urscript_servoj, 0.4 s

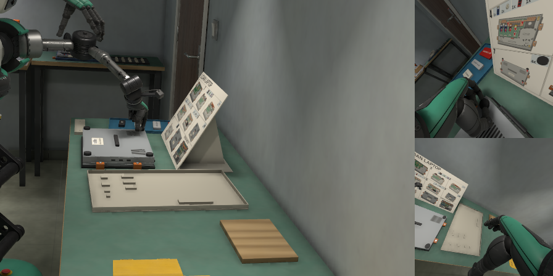R joints 8 136 40 108 121 -73 43, 438 -196 443, 0 0 -100, 100 0 0, 96, tips 15 -12 123, 21 106 124, 4 106 125, -13 107 122, -28 104 102. L joints 101 42 -108 90 65 -99 134, 550 282 40, 0 0 -100, -10 -99 0, 10, tips 18 -29 106, 18 -64 108, 7 -44 69, -10 -40 62, -21 -40 56. Torso joints 214. Base. Camera 895 -1898 658, -4 96 -27, 99 6 8
servoj([0.1311, 2.3768, 0.7031, 1.8766, 2.1184, -1.2754, 0.7511]) # right
rq_move(0) # right
set_thumb([0.015, -0.012, 0.123]) # right
set_index([0.021, 0.106, 0.124]) # right
set_middle([0.004, 0.106, 0.125]) # right
set_ring([-0.013, 0.107, 0.122]) # right
set_little([-0.028, 0.104, 0.102]) # right
servoj([1.7710, 0.7286, -1.8903, 1.5787, 1.1318, -1.7274, 2.3430]) # left
rq_move(230) # left
set_thumb([0.018, -0.029, 0.106]) # left
set_index([0.018, -0.064, 0.108]) # left
set_middle([0.007, -0.044, 0.069]) # left
set_ring([-0.010, -0.040, 0.062]) # left
set_little([-0.021, -0.040, 0.056]) # left
set_torso([0.214])
set_base([0.000, 0.000, 0.0000])

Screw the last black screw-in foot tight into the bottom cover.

servoj([0.1317, 2.3772, 0.7036, 1.8748, 2.1187, -1.2765, 0.7500]) # right
servoj([1.8334, 1.0285, -1.9628, 1.8918, 0.8432, -1.2508, 1.6566]) # left
rq_move(255) # left
set_thumb([0.019, -0.040, 0.102]) # left
set_index([0.020, -0.053, 0.102]) # left
set_middle([0.007, -0.044, 0.065]) # left
set_ring([-0.010, -0.040, 0.059]) # left
set_little([-0.021, -0.040, 0.054]) # left
set_base([0.000, 0.000, 0.0001])
